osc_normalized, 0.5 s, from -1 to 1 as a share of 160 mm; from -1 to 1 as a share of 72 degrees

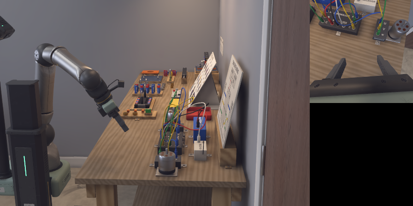R -205 -426 149, 17 -50 -85, -94 -33 0, 80. Base. Camera -1801 -705 670, 96 9 -26, 9 -100 -2

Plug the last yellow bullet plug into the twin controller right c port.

done
